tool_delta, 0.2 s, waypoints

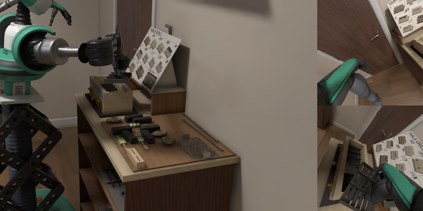R -176 506 1796, 7 100 -2, 14 1 99, 28, tips 16 17 125, 16 75 126, 6 45 62, -10 43 56, -22 42 51. L -573 336 2268, 0 100 0, -85 0 -53, 96, tips 15 12 123, 21 -106 124, 4 -106 125, -13 -107 122, -28 -104 102. Base. Camera 1525, 2 34 94, 100 -5 0

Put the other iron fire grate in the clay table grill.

R527534505497500467484t502527494i502473492m500500500r500500500l500500500 L500500500500500500500 B500500500
